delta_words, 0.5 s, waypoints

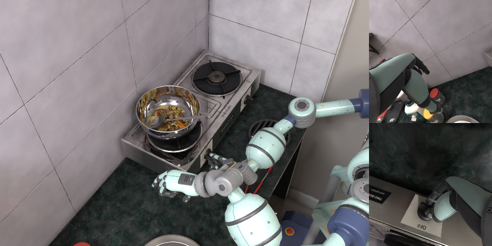R 67 1296 961, -63 2 77, -2 100 -3, 5, tips 14 39 123, 22 59 126, 5 58 124, -10 43 56. L -73 997 618, -35 93 11, 89 36 -27, 57, tips 15 3 124, 15 -96 126, 6 -44 74, -10 -40 66. Camera 1382, -2 75 66, 100 3 0

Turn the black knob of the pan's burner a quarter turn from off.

R up 1 away 2 tipaway 0 close 5t502530485i497474487m500496499r500500500 L right 0 close 1t500500500i500500500m500500500r500500500
